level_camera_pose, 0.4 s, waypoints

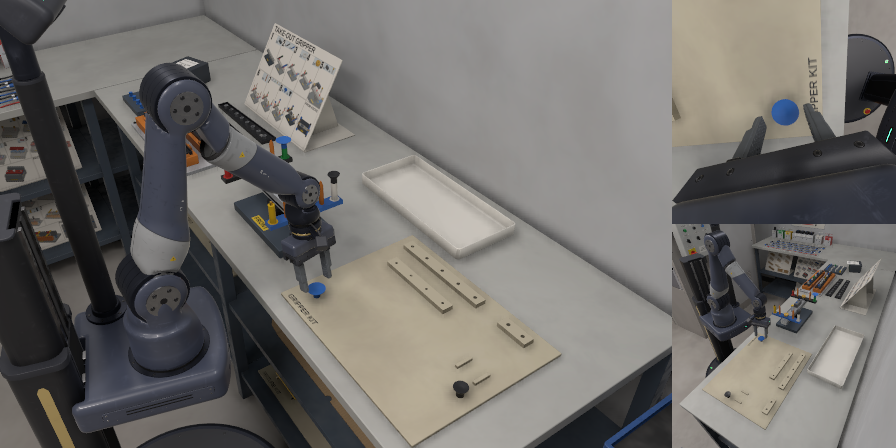R -73 915 1046, 11 99 -11, -74 1 -67, 56. Camera 972, -2 59 81, 100 3 0
R482729511511599489426501433056

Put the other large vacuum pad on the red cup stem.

R482735511
